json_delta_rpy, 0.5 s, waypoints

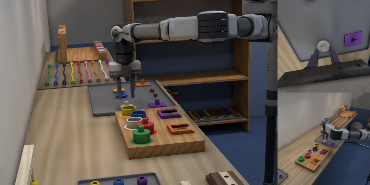R 735 -21 54, 0 1 -100, -100 0 0, 33. Base. Camera 920 1574 481, -14 -96 -25, -99 15 -5

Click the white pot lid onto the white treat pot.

{"arm": {"position": {"x": 1.2, "y": -0.4, "z": -26.5}}, "base": {"forward": -0.1, "left": 0.1, "turn_left": 0.0}}
